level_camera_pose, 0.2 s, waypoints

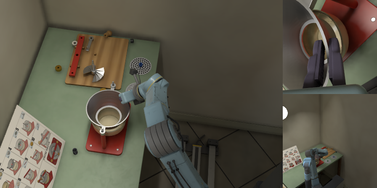R -13 1320 843, -64 75 18, 68 43 59, 8. Base. Camera 1473, 4 84 55, 100 -4 0
R497830461436575518568543559008 B500500500

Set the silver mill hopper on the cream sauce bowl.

R500824465436575518568544559028 B501501500
